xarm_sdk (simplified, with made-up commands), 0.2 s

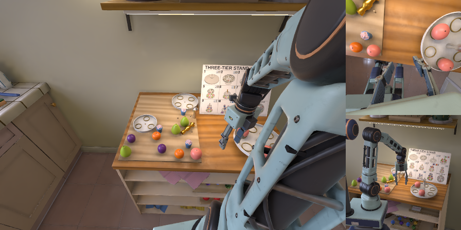R 333 -173 134, 0 -1 -100, 25 -97 1, 65. Base. Camera 2 122 621, 73 -11 -67, -15 -99 0
arm.set_servo_cartesian([333.3, -172.9, 134.4, 179.5, 0.0, 14.2])
arm.set_gripper_position(402)
base.move(0.0, 0.0, 0.0)

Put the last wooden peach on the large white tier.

arm.set_servo_cartesian([343.7, -125.9, 130.4, 180.0, -0.2, 23.2])
